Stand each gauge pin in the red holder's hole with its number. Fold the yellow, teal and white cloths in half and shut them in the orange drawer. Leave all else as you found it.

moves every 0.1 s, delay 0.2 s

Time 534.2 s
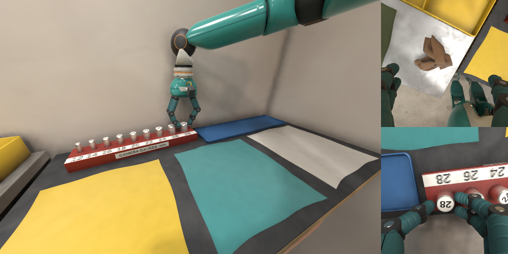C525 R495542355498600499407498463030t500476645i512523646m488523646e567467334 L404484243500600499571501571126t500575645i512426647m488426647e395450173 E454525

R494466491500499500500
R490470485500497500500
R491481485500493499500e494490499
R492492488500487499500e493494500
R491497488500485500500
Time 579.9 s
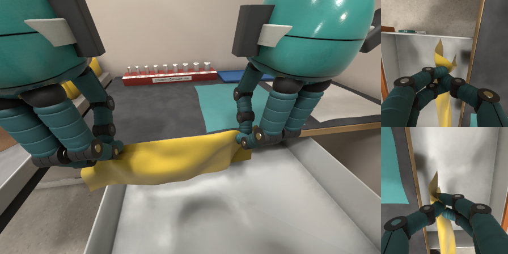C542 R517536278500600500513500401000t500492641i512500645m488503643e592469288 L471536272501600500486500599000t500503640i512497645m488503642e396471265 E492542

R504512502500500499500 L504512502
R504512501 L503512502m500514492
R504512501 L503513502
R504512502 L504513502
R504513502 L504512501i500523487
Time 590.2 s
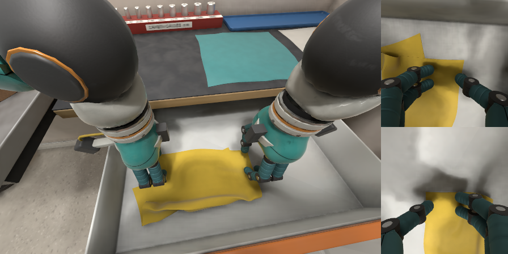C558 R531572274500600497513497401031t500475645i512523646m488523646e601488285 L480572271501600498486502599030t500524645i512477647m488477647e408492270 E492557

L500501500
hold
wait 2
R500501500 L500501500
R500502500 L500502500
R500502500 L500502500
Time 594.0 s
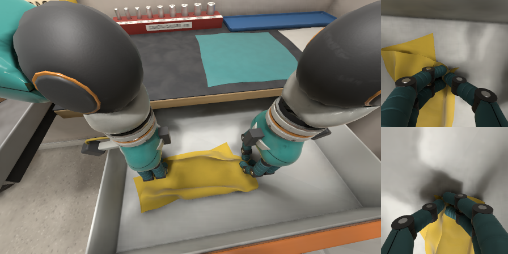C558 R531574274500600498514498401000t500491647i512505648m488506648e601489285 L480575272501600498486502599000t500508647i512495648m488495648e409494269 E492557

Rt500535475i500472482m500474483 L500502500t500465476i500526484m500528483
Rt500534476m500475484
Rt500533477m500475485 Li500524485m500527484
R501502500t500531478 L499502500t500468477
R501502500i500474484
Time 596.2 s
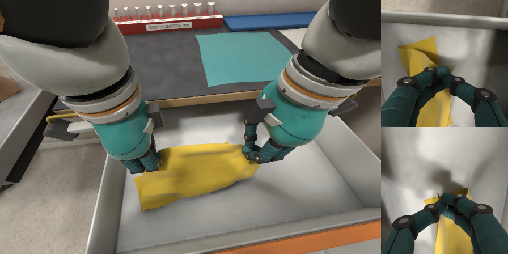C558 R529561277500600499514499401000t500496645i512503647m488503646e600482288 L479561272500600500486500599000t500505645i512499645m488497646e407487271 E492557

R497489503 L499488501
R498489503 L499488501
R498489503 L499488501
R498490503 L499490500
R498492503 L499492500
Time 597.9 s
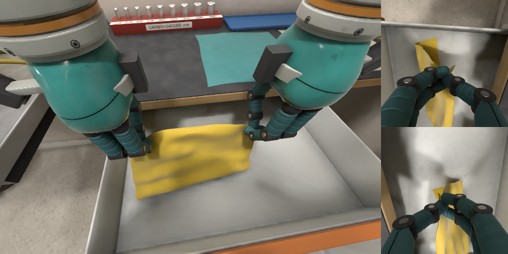C558 R527548280500600499514499401000t500496645i512503647m488503646e599473291 L478549273500600499486501599000t500505645i512499645m488497646e404478273 E492557

R498484505 L498483506
R498484506 L498483506
R498484506 L498484505
R498484506 L498484505
R499484505 L498484505
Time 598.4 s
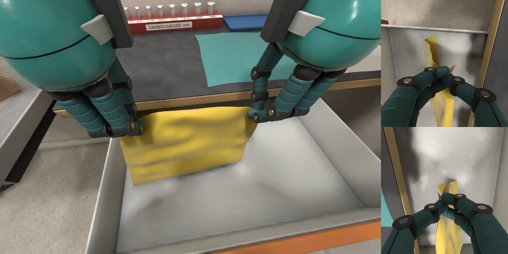C558 R525539284500600499514499401000t500496645i512503647m488503646e599468291 L477539277500600500486500599000t500505645i512499645m488497646e403472273 E492557

R498484505 L498484505
R498484505 L498484506
R498484506 L498484505
R498484506 L498484505
R498484505 L499484506
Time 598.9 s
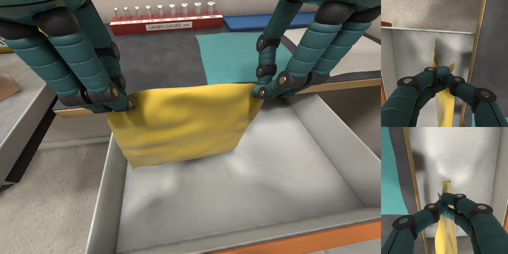C558 R524530286500600499514499401000t500496645i512503647m488503646e599462292 L475530280500600500486500599000t500505645i512499645m488497646e401466273 E492557

R499484505 L499484505
R498484505 L498484505
R498483505 L498483506
R498484505 L498484505
R498486505 L499486504e498488499
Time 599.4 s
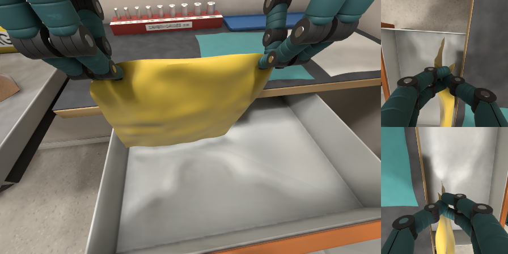C558 R523521289500600499514499401000t500496645i512503647m488503646e598457292 L474521283500600500486500599000t500505645i512499645m488497646e401461273 E492557

R499489504 L499489503
R499493503 L499493502
R499496502 L499495502
hold
R500499500
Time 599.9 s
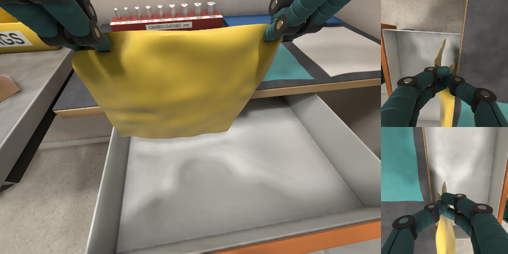C558 R523515292500600499514499401000t500496645i512503647m488503646e598453292 L474515284500600500486500599000t500505645i512500645m488497646e400456273 E492557

hold
hold
hold
hold
hold
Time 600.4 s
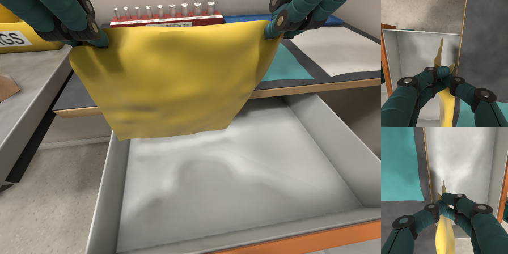C558 R523514292500600499514499401000t500496645i512503647m488503646e598453292 L474515285500600500486500599000t500505645i512500645m488497646e400455272 E492557

hold
hold
hold
hold
R500501502 L500502501
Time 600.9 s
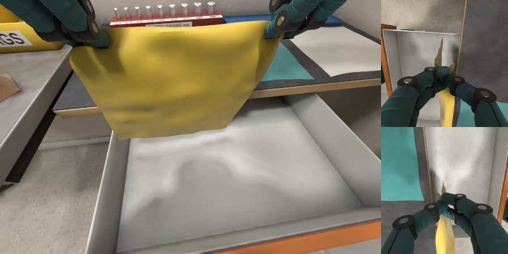C558 R523515292500600499514499401000t500496645i512503647m488503646e598453292 L474515285500600500486500599000t500505645i512500645m488497646e400455272 E492557

R499502504 L500505503
R499503507501500500500 L500508504
R499504509 L500509505
R499507508 L500510506
R499510506 L499512507
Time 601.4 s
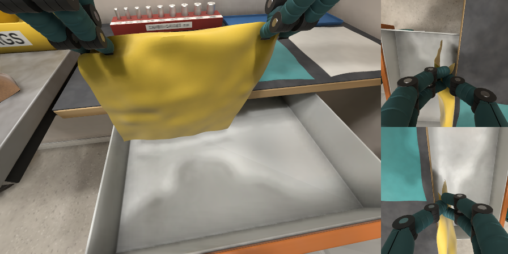C558 R522516294500600500514500401000t500496645i512503647m488503646e597453292 L474517286500600500486500599000t500505645i512500645m488497646e400457273 E492557

R499512503 L499513506
R500512501 L500513505
R500512499 L500513504
R501512496 L500514502
R501511493 L500514499
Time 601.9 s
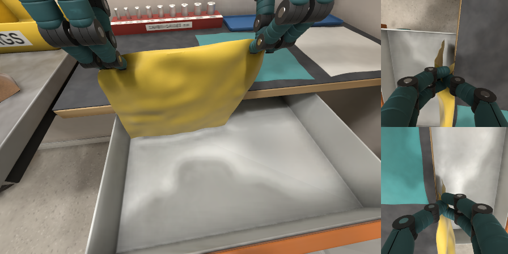C557 R523521294500600500514500401000t500496645i512503647m488503646e598457292 L474524287500600500485500599000t500505645i512500645m488497646e402460271 E492557

R501510491 L500513497
R501509491 L501512494
R501509491 L501511492
R501510491e500502500 L501511491
R501510491 L501511490
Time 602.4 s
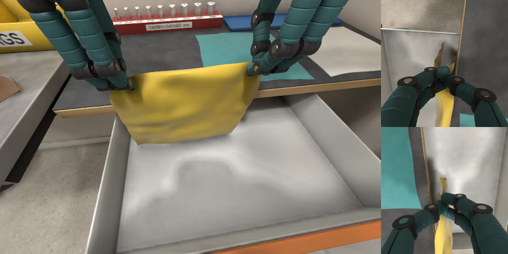C558 R523527292500600500514500401000t500496645i512503647m488503646e597460293 L474531287500600500486500599000t500505645i512500645m488497646e401465273 E492557

R502509491 L502510490
R501509491 L502510491
R501509491 L501510490
R501510491 L501511490
R502510491 L501511490
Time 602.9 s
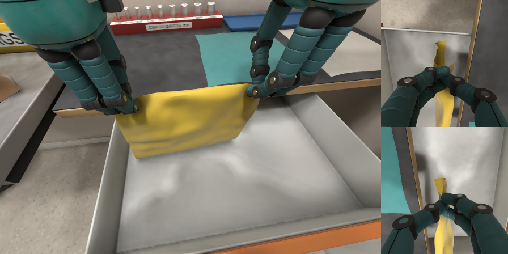C558 R523532287500600500514500401000t500496645i512503647m488503646e597463293 L474537282500600500486500599000t500505645i512500645m488497646e401469272 E492557

R502509492 L501510491
R501509491 L501510491
R501510491 L501510490
R501510491 L501510490
R501509492 L502510491
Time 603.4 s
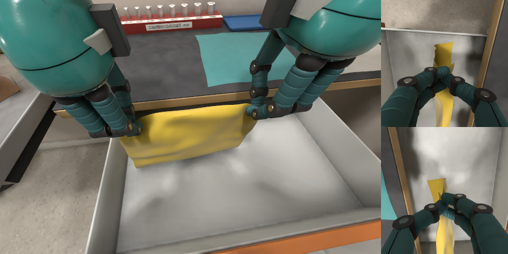C558 R524538282500600500514500401000t500496645i512503647m488503646e597466292 L475543277500600500486500599000t500505645i512500645m488497646e401473272 E492557

R501509491 L502511490
R502509491 L501511490
R502509491 L501510491
R501509491 L501510491
R501510491 L501510490
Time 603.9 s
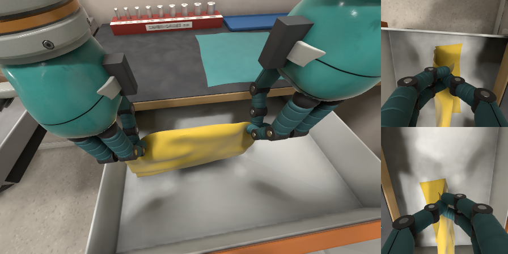C557 R526543275500600500514500401000t500496645i512503647m488503646e598470291 L477548269500600500486500599000t500505645i512500645m488497646e403478269 E492557

R501510491 L501510490
R501509491 L502510490e504505501
R502509491 L501510490e504506501
R502509491 L501510491e503508499
R501509491 L501511490e503509498
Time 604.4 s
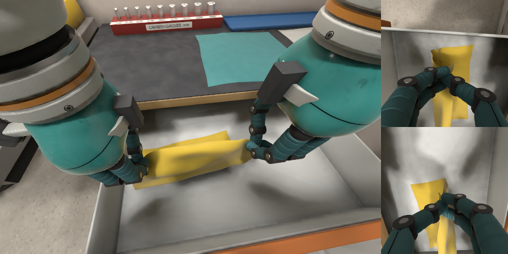C558 R525548272500600500514500401000t500496645i512503647m488503646e597475292 L477554266500600500486500599000t500505645i512500645m488497646e403482271 E492557

R501509491 L501510491e503509497
R501510491 L501510490
R501510491 L501510490
R501509491 L501510491
R501507493 L501509492500500501500
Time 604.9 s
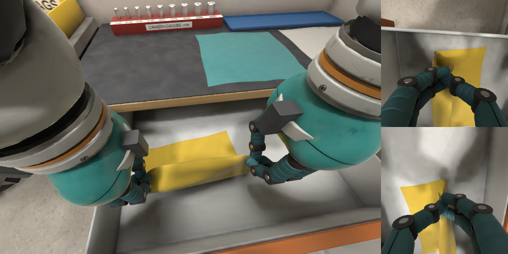C558 R526553267500600500514500401000t500496645i512503647m488503646e596480291 L477559261500600500486500599000t500505645i512500645m488497646e404487270 E492557

R501506494 L501507493
R501505495 L501505495
R501503497 L500503497
hold
hold
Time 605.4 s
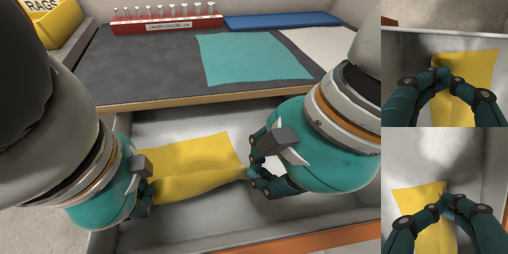C558 R527557264500600500514500401000t500496645i512503647m488503646e596484290 L478563257499600500486500599000t500505645i512500645m488497646e405491269 E492557

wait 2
R499501502 L500500501
R499502504 L499501503
R499502506500499500500 L499501504500499500500
R498502508 L498501505
R498503509500499500500 L498501506500499500500
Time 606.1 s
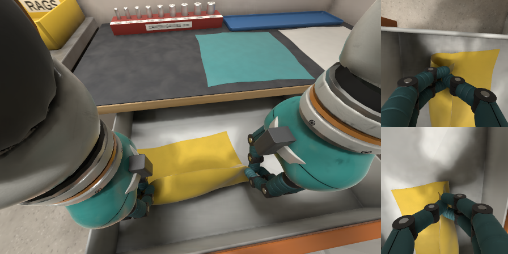C558 R526557264500600500514500401000t500496645i512503647m488503646e596484290 L478564257499600500486500599000t500505645i512500645m488497646e405491268 E492557

R497504510500499500500 L498501506
R497504510500499500500m500476486 L498502506501499500500
R498504510 L498502506
R498504509500499500500 L498503506500499499500
R498505509 L498503506
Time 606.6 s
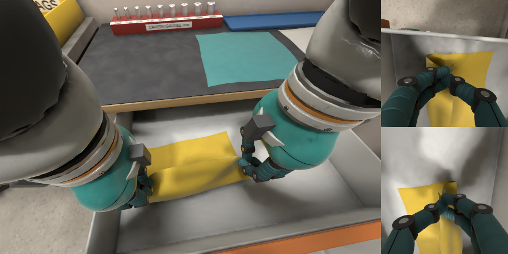C558 R525559270500600500516500401000t500496645i512503647m488503646e595483290 L476565261499600500484500599000t500505645i512500645m488497646e404491268 E492557

R498506509500499500500 L497504506500498500500
R498507509500499500500 L498504506
R498508508500499500500 L498504505500499500500
R498508507500498500500 L498504505500499500500
R498508507 L498505504
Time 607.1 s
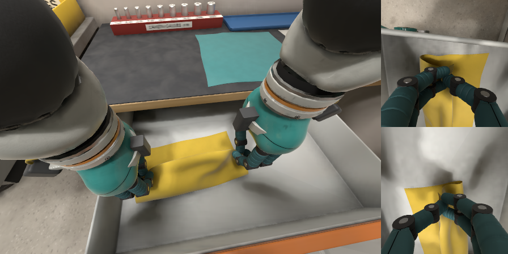C558 R524563275500600500518500402000t500496645i512503647m488503646e594484290 L475567264500600500482500598000t500505645i512500645m488498646e403491267 E492557

R498508507500499500500 L498505505500499500500
R498508506500499500500 L498505504500499500500
R498509506 L499505505500498500500
R499509507500499500500 L499505504
R499508507500498500500 L499505504500499500500
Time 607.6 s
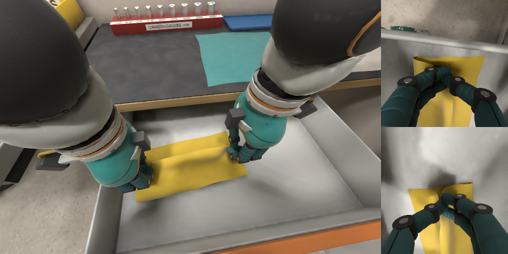C558 R522567279500600500520500402000t500496645i512503647m488503646e593485291 L474569267500600500480500598000t500505645i512500645m488498646e402492266 E492557

R498507506 L498504504
R498506504 L499503503
R499504503 L499502502
R500502502 L500502501500499500500
R500502501 L500501501e501497502
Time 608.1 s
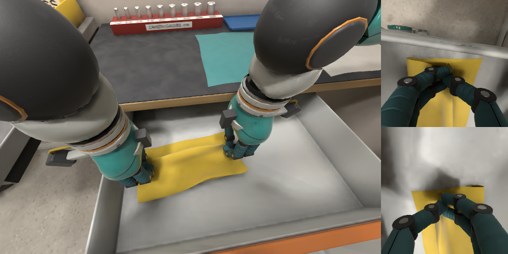C558 R522571282500600500522500402000t500496644i512503647m488503646e592487291 L474571269500600500478500598000t500505645i512500645m488498646e402492266 E492557

hold
R500500500
hold
hold
R500501500500499500500 L500502500
R500503500 L500503501499500500500
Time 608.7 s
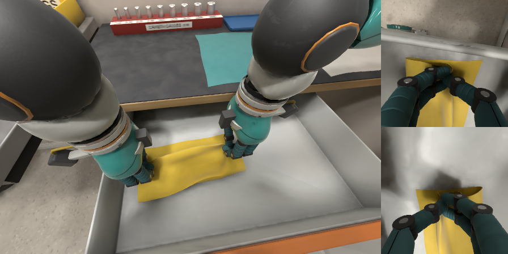C558 R522572282500600500522500402000t500496645i512503647m488503646e591487291 L474572269500600500477500597000t500505645i512500645m488498646e402492266 E492557

R500504500499500500500 L500504501
R500504500 L500503501499500500500
R500502500499500500500 L499502500
hold
hold
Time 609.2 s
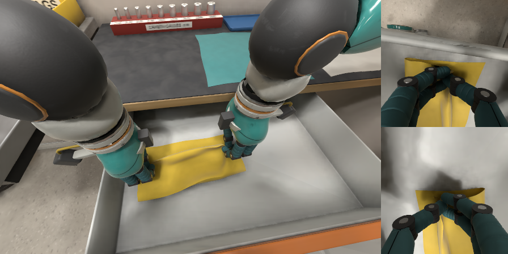C558 R522573282500600499522499403000t500496645i512503647m488503646e591488290 L474573269500600499477501597000t500505645i512500645m488498646e402492266 E492557

L500500500
hold
hold
L500501500
R500501500
L500501500
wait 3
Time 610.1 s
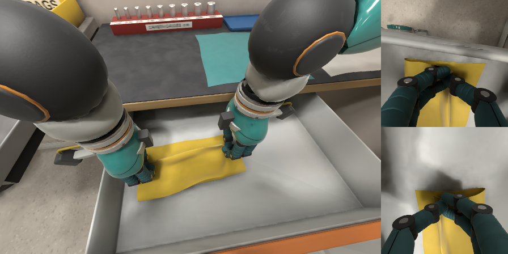C558 R522573282500600499522498403000t500496645i512503647m488503646e591488290 L473574269500600499477501597000t500505645i512500645m488498646e402493266 E492557

R500500501t500527482i500478487m500480488 L500501501t500472481i500518489m500521487
R500500502t500509493i500495495m500496496 L499501502t500490492i500501496m500504495
R499500503t500486500i500515499m500516500 L499500503t500513499i500481501m500484500
R499500504t500477501i500522500m500522501 L499500503t500522501i500475502m500477501
R499500504t500475502i500524501m500524502 L499500503t500525501i500473502m500475501
R499500503t500485501i500515501m500514501 L499500503t500516501i500484501m500485500
R499500503t500495500i500506500m500505500 L500499504t500505500i500494500m500495500
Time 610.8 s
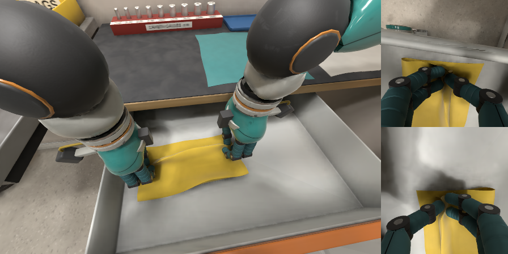C558 R521573283500600498522498403010t500486644i512513645m488513645e591488291 L473574270500600499477501597009t500513644i512487645m488487646e402492266 E492557

R500500503 L500500504i500500501
R500500503t500501500i500499500 L500500503
R499500503 L499500503
R499501504 L499500503i500501500
R499501504 L499501503
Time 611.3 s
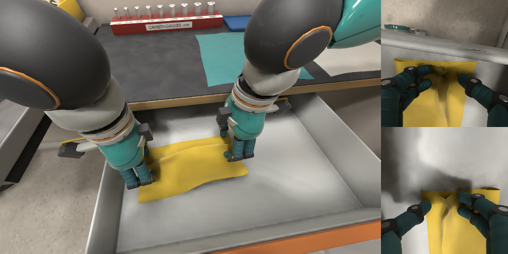C558 R521574285500600498522498403038t500472645i512527646m488527646e591487291 L473574272500600498477501597037t500528645i512473647m488474646e402492266 E492557

hold
L500501501
R500501500
hold
hold
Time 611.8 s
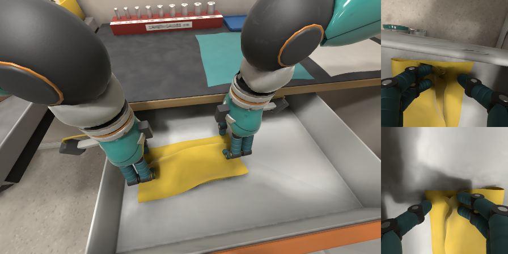C557 R522574284500600498523498403037t500473645i512526646m488527646e591487290 L474574271500600499477501597037t500528645i512474647m488474647e403492264 E492557

hold
R501500499t500505500i500495500m500495500 L500500499t500496500i500506500m500505500
R501499498 L501500498
R501499497 L501500497t500496500i500506500m500505500
R500500497t500504500i500495500m500495500 L500500497t500496500i500506500m500505500
R501500497t500504500i500495500m500495500 L500500498t500496500i500506500m500505500
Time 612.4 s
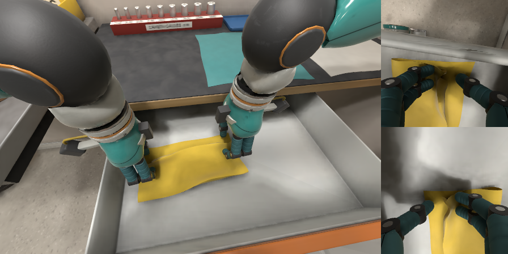C558 R521574286500600498522498403029t500477645i512522646m488523646e590487291 L473574273500600499477501597029t500524645i512478647m488478647e402492266 E492557

R501500497t500504500 L500500498t500496500i500506500m500505500
R501500498t500504500i500495500m500495500 L501500497t500496500i500506499m500505500
R500500497t500504500i500495500m500495500 L501500497t500496500i500506499m500505500
R500500497t500504500i500495500m500495500 L501499497t500496500i500506500m500505500
R501500497t500504500i500495500m500495500 Lt500496500m500505500
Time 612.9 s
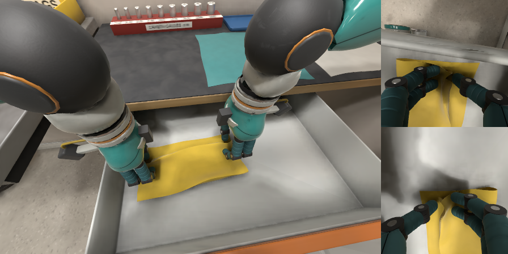C558 R521574284500600499522499403018t500482645i512516646m488517646e591488291 L473574271500600499477501597017t500519645i512486647m488484647e402492266 E492557

R501500497t500504500i500495500m500495500 L500500498t500496500i500504500m500505500
R501500497t500504500i500495500m500495500 L500500497t500496500i500505500m500505500
Rt500504500i500495500m500495500 L500500498t500496500i500505500m500505500
R500500500t500504500i500495500m500495500 Lt500496500i500505500m500505500
Rt500504500i500495500m500495500 Lt500496500i500506500m500505500
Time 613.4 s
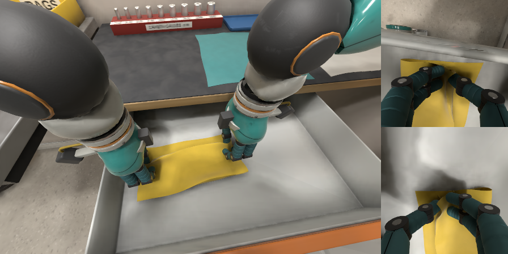C558 R521574283500600499522498403006t500487645i512510647m488511647e591488290 L473574270500600499477501597005t500514645i512492647m488490647e402493266 E492557

Rt500505500i500495500m500495500 Lt500496500m500505500
Rt500505500i500494500m500494500 Lt500495500m500506500
Rt500504499i500493499m500493499 Lt500494499
Rt500514493i500487494m500488494 Lt500493497i500507497m500506497
Rt500527484i500478487m500478488 Lt500480489i500517491m500517491
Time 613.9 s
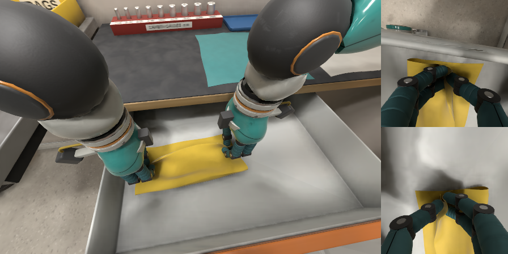C558 R521574283500600498522498403000t500490647i512506648m488506648e591488290 L473574270500600499477501597000t500511647i512497648m488496648e402493266 E492557

Rt500536475i500471481m500471482 Lt500469480i500526484m500526484
Ri500472483 Lt500466477i500528482m500528482
Rt500535476 Li500527483
Lm500527483
hold
